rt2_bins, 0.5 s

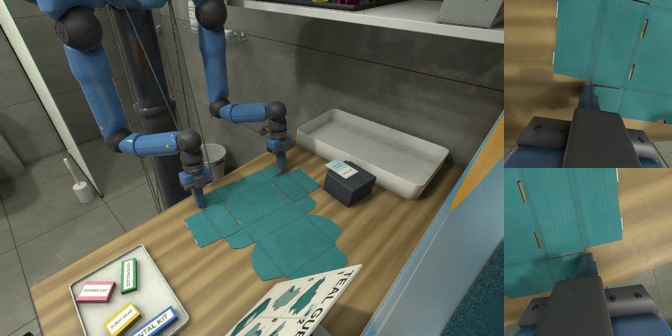R 405 -98 16, 25 -12 -96, -11 -99 9, 0. L 445 258 26, 25 -2 -97, -11 -99 -1, 0. Base. Camera 1010 -357 668, -61 50 -62, 63 77 0

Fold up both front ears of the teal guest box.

0 128 128 128 128 128 128 255 127 116 142 88 132 127 255 128 128 128
